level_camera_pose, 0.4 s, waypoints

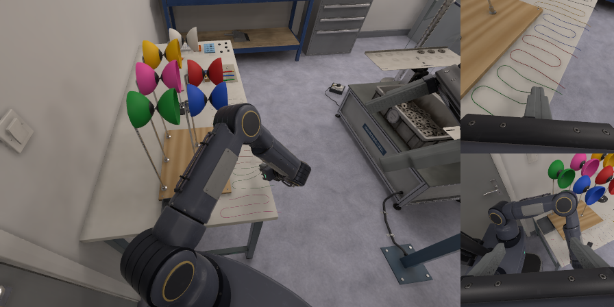R 214 217 217, -74 65 16, 25 4 97, 110. L 137 750 538, -38 69 62, 85 0 52, 0. Camera 1556, 0 78 63, 100 0 0
R554554304426565516525504597110 L534688385462569562585500552000

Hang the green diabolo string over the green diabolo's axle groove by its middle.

L527650379463566565587500550000
